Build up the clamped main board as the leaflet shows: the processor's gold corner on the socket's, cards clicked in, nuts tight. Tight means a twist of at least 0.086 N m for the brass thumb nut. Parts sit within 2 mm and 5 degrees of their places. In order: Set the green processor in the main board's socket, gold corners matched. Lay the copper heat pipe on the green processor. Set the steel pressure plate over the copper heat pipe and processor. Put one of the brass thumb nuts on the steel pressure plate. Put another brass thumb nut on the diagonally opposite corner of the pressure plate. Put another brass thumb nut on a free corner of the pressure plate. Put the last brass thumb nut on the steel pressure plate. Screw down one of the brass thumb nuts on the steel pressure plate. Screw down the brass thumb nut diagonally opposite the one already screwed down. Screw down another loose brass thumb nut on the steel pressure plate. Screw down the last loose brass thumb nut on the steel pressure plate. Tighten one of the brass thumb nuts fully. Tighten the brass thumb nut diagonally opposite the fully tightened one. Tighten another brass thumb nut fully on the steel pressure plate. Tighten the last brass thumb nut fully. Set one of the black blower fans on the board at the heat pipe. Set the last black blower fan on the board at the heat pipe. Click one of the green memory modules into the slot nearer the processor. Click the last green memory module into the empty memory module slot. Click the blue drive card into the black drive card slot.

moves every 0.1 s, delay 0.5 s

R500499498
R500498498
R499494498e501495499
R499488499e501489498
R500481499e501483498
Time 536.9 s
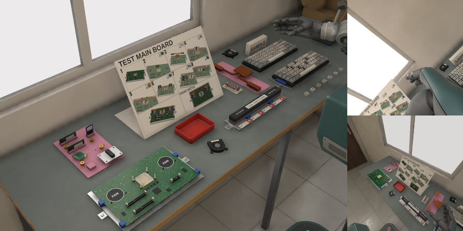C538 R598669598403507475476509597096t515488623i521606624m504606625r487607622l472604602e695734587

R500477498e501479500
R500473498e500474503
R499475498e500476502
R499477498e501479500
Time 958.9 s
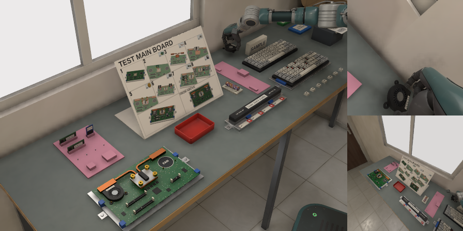C538 R565733683514598516426499568033t515513624i515579625m506544564r490541557l478542551e654672629

hold
hold
R503495492501496503500
R505490484502492507500
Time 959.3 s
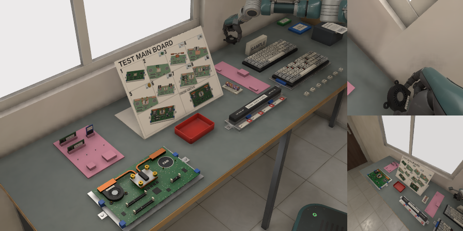C538 R565723683514598516426499568034t515513624i515579625m506545563r490543556l478542551e656667632

R510485472504486512500
R513483460506481515500
R515484449507477516500
R515486444507476514500
R514490441506476509500
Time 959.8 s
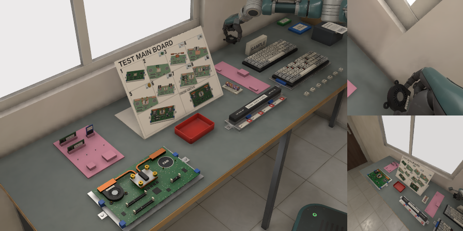C538 R565722681510598517424496565034t515513624i515579625m506546563r490543556l478542551e658667632

R513493441506476505500
R512496442504476500500
R513498443503477495500
R512499444502477494500e507485503
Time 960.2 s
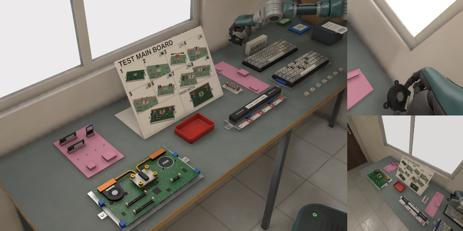C538 R569716665484596525412475541034t515513624i515579625m506546563r490543556l478542551e680667636

R512501444502478496500e505488502
R511503449503479498500
R511505455504482500500
R508504468503487501500
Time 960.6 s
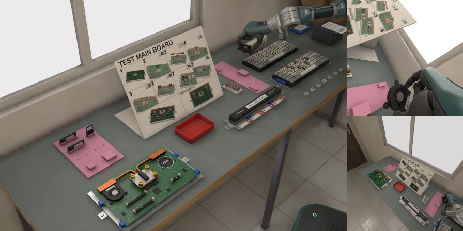C538 R574713641471593524405469507034t515513624i515579625m506546563r490543556l478542551e693663637

R505503480502492501500
R502502490501496500500
hold
hold
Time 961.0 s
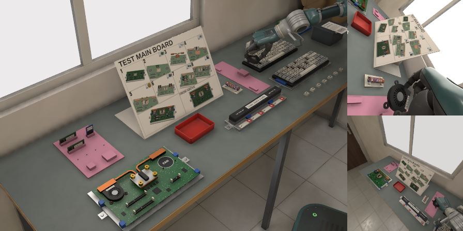C538 R579714620469593520406474477034t515513624i515579625m506546563r490543556l478542551e696659637

hold
hold
hold
R500500499
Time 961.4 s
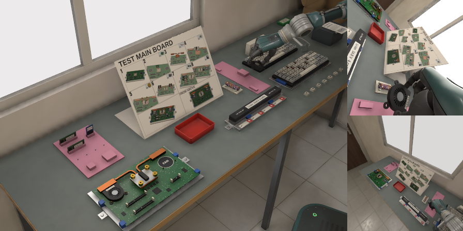C538 R581715613466592519410474467034t515513624i515579625m506546563r490543556l478542551e696659637

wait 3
B499504502
B498516508
B496533517
B494547524
B493554528
Rt502517498i501484498 B493552527
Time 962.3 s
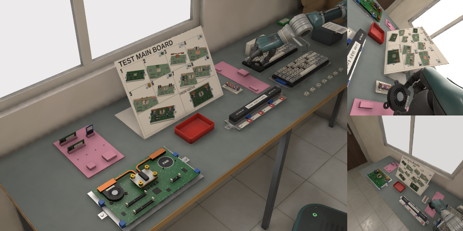C538 R581716613466592519409474467034t515513624i515579625m506546563r490543556l478542551e696659637

B494543522
B496528514
B499511506
B505503504
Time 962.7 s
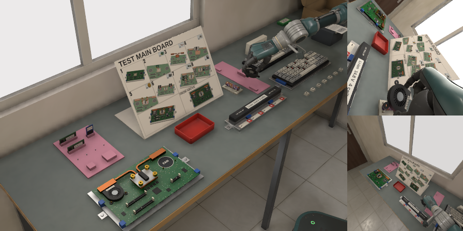C538 R571716594465592517411474462034t515513624i515579625m506546563r490543556l478542551e687660627

B513506507
B522516513
B530525519
B537532525
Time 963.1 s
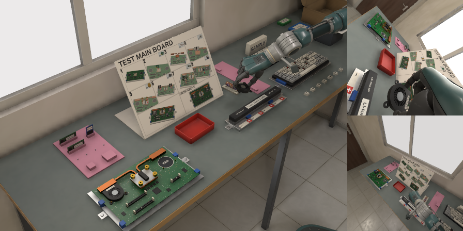C538 R561715571465592515414474457034t516514624i515579625m506546563r490543556l478542551e674659610

B543537529
B547540531
B550542533
B552544535
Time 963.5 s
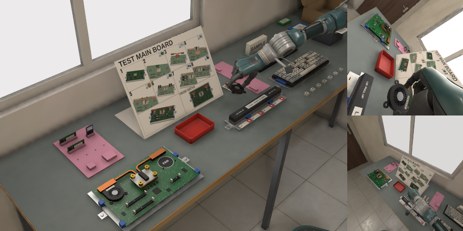C538 R553716569464592514415473455034t516514624i515579625m506546563r490543556l478542551e666659608

B554545536
B553545535
B551543533
B547540531
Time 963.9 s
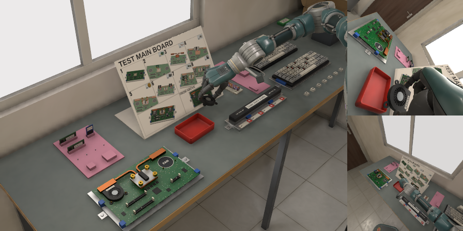C538 R522716550463592511419474448034t516514624i515579625m506546563r490543556l478542551e634660600

B543536528
B537531525
Rt500517498 B531525520
B523519516
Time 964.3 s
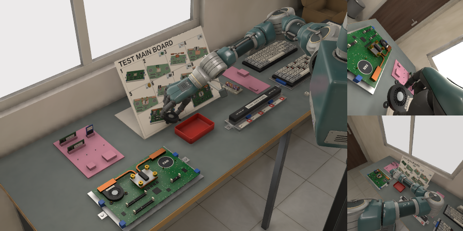C538 R489716524462592507425474440034t516514624i515579625m506546563r490543556l478542551e595659586

B515512510
B507505504
hold
hold
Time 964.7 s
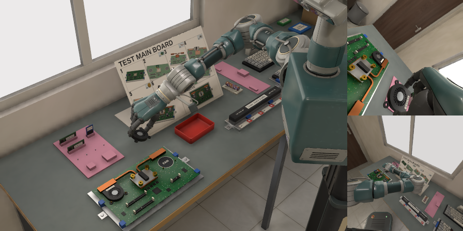C538 R465716502462592504430474434034t516514624i515579625m506546563r490543556l478542551e565659571

hold
hold
hold
hold
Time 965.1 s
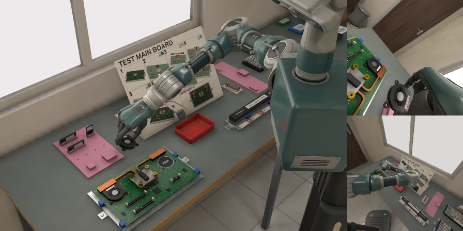C538 R458716495462592503431474432033t515514625i515579625m506546563r490543556l478542551e553659565

hold
hold
R510498498501500498500
R520497497502500496500
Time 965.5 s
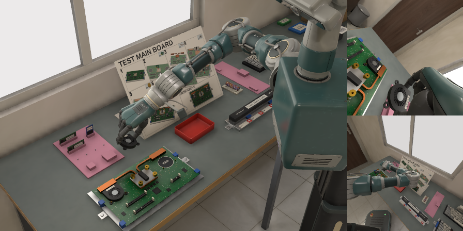C538 R458716495462592503431474432033t515514625i515579625m506546563r490543556l478542551e553659565

R536499497504500493500
R547506496505500491500
R550520496506500489500
R545532496506500488500
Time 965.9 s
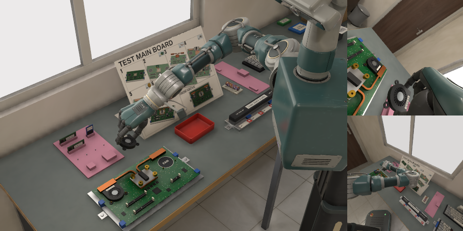C538 R458716495462592503431474432033t515514625i515579625m506546563r490543556l478542551e553659565

R532537497505500490500
R521535497503500493500
R511525498502500496500
R505514499501500498500
